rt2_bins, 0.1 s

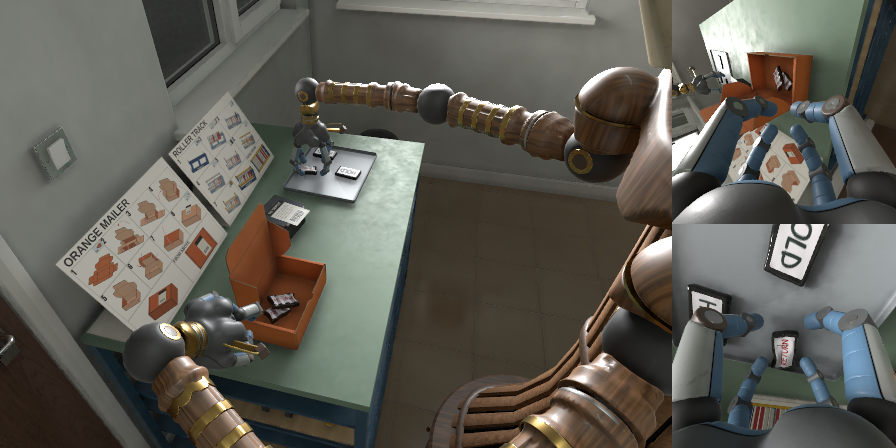R 841 -598 853, -1 0 -100, 55 84 -1, 84, tips 0 -52 179, 52 0 178, 0 51 179, -51 0 179. L 747 205 1024, -3 -70 -71, -68 53 -50, 34, tips 0 27 178, 26 0 178, 0 -27 179, -27 0 179. Base. Camera 410 681 1783, 20 -72 -67, -97 -25 -2

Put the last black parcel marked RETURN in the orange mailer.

0 128 128 125 128 128 128 140 128 128 128 128 128 128 128 128 128 128 128 128 128 128 128 128 128 128 210 128 128 128 128 128 128 128 128 128 128 128 128 128 128 128
